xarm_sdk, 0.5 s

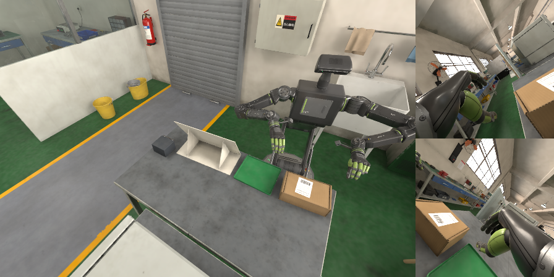R 509 -169 992, 55 21 -81, 77 27 59, 26, tips 15 26 125, 21 67 126, 4 67 125, -12 68 121, -27 70 109. L 546 201 970, 76 -9 -64, -64 6 -77, 67, tips 15 -6 125, 23 -88 125, 6 -88 125, -10 -40 66, -21 -39 59. Base. Camera 1361 -246 1825, -67 -29 -69, -37 93 -3
right.set_servo_cartesian([509.4, -168.8, 992.3, 144.1, -0.6, 109.6])
right.set_gripper_position(232)
right.move_thumb(15.4, 26.0, 124.6)
right.move_index(20.7, 67.1, 125.5)
right.move_middle(3.8, 67.4, 125.2)
right.move_ring(-12.4, 68.1, 121.4)
right.move_little(-27.1, 69.6, 109.4)
left.set_servo_cartesian([545.8, 200.7, 969.5, -129.8, -0.7, -95.9])
left.set_gripper_position(596)
left.move_thumb(15.1, -5.6, 124.5)
left.move_index(23.5, -87.8, 125.2)
left.move_middle(6.1, -87.9, 125.0)
left.move_ring(-9.8, -40.2, 66.2)
left.move_little(-21.5, -39.3, 59.5)
base.move(0.0, 0.0, 0.0)

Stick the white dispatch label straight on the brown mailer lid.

finish()
